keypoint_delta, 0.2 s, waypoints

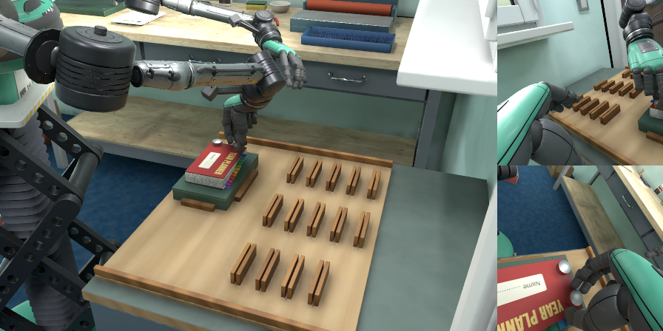R -27 494 919, -1 100 3, -39 -3 92, 25, tips 15 27 125, 23 67 125, 6 67 126, -10 40 66, -21 39 60. L 64 443 1107, -11 78 -61, -59 45 67, 96, tips 15 12 123, 21 -106 124, 4 -106 125, -13 -107 122, -28 -104 102. Base. Camera 580, 0 52 86, 100 0 0

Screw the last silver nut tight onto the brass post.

R503500502510500513483501483t500501500i500500500m500500500l500500500 L500500500 B500500500
